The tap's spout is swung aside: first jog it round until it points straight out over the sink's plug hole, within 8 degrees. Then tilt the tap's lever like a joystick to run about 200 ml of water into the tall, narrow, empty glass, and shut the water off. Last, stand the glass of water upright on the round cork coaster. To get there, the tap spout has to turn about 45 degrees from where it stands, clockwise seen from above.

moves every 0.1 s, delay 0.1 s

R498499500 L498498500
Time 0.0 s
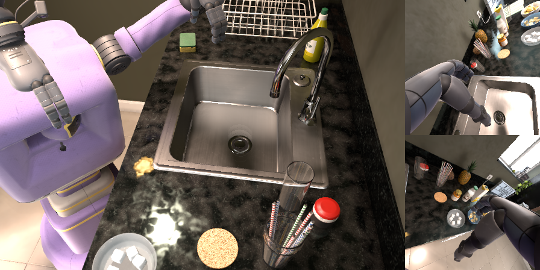C548 R428602363501600500559500419082t517489604i526592607m507592607e348590357 L500607435499600500441499581083t517511604i526408607m507408607e491622500

L501499498500499500500
L505499495499497500500
L514500489498493501500e504499490
L523500482497490503500e506499485
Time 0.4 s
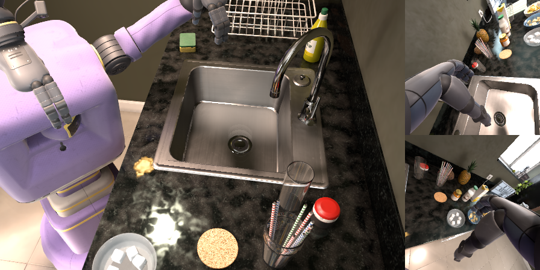C548 R428602363501600500559500419082t517489604i526592607m507592607e348590357 L502608433499600499438500578083t517511604i526408607m507408607e491622499

L532501476496487503500e505496482
L538501474495484503500e504493481
L542500474495483503500e503492478
L545500474495484503500e503490474
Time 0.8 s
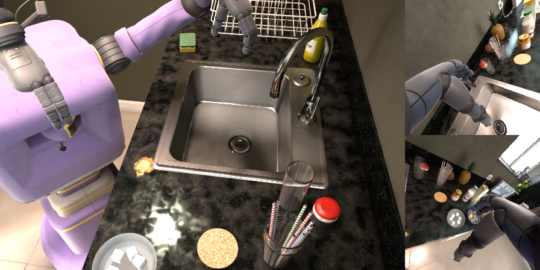C548 R428602363501600500559500419082t517489604i526592607m507592607e348590357 L517608422494600492423500564083t517511604i526408607m507408607e493620492

L547500476496485503500
L547499480496486503500
L544499484496487502500
L538500488497489501500
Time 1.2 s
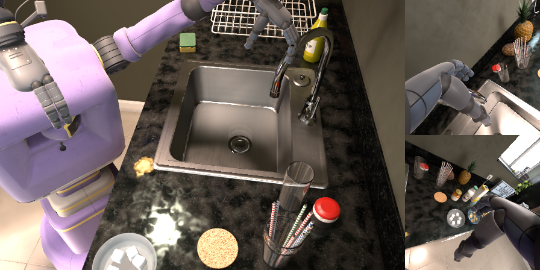C548 R428602363501600500559500419082t517489604i526592607m507592607e348589357 L538609411490598484411498545083t517511604i526408607m507408607e493616480

L526502494498492501500
L514506501498494501500
L500510508
L488514515499499499500
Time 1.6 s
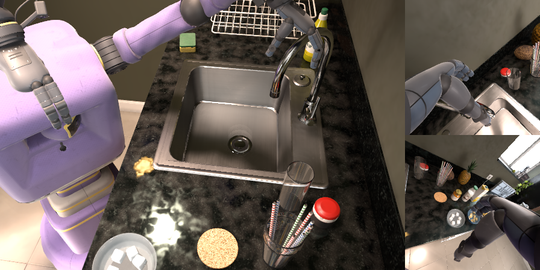C548 R428602363501600500559500419082t517489604i526592607m507592607e348589357 L549611409490598480406497534083t517511604i526408607m507408607e493614472

L481511520e503515533
L479505522500502500500
L479500522500504501500
L481499523500505500500
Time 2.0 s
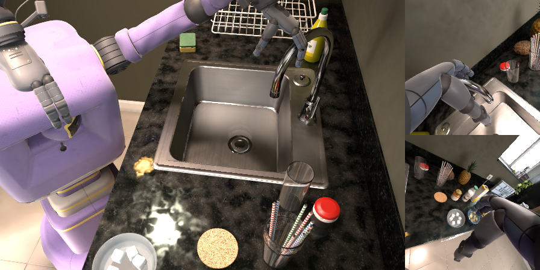C548 R428602363501600500559500419082t517489604i526592607m507592607e348590357 L542616418491598480407498535083t517511604i526408606m507408606e495621485

L483499524500505500500
L485498525500505501500
L486498526500505501500
L488498527500505500500
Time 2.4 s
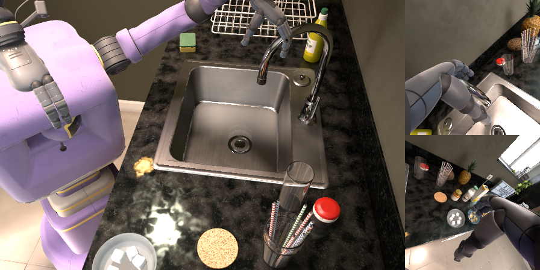C548 R428602363501600500559500419082t517489604i526592607m507592607e348590357 L535616429489597481410498543083t517511604i526408606m507408606e495626494

L491498528500504500500
L493498528500504500500
L494498524500504500500
L496498518500503500500
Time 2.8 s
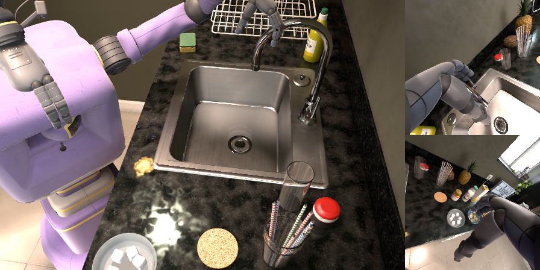C548 R428602363501600500559500419082t517489604i526592607m507592607e348590357 L532616441488597481413498549083t517511604i526408606m507408606e494631501

L497499511
hold
L498498501
hold
hold
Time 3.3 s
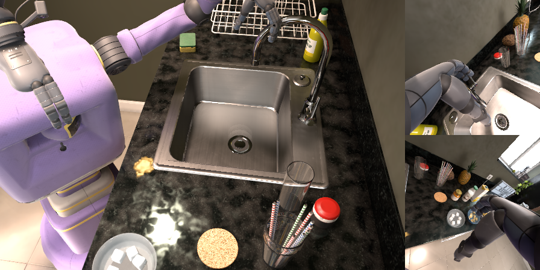C548 R428602363501600500559500419082t517489604i526592607m507592607e348590357 L532616445487597482414498551083t517511604i526408606m507408606e493633503

hold
hold
L497497501
hold
L497497500
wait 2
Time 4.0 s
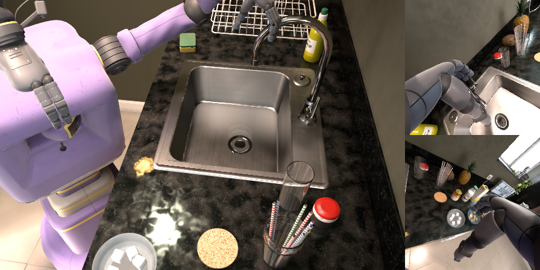C548 R428602363501600500559500419082t517489604i526592607m507592607e348590357 L531616445487597482414498551083t517511604i526408606m507408606e493632503

L500499495
L501500488
L502501478
L504502468
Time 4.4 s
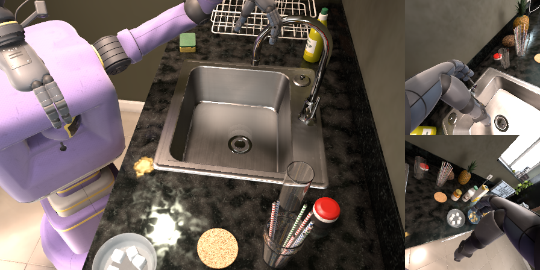C548 R428602363501600500559500419082t517489604i526592607m507592607e348590357 L532616441487597482414498550083t517511604i526408606m507408606e494632502

L507506459500499500500
L508509457500497501500
L508510464500495502500
L506509473499495502500
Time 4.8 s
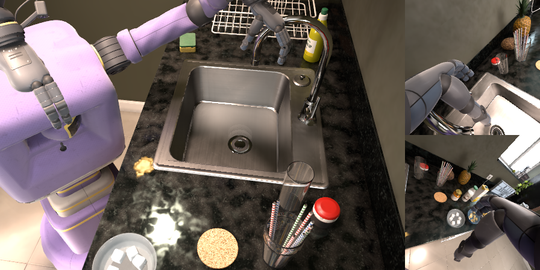C548 R428602363501600500559500419082t517489604i526592607m507592607e348590357 L536620423486597482412496548083t517511604i526408606m507408606e496628493

L503506483499496502500
L502504489500497501500
L503506487500496501500
L505509481499494501500e501495489
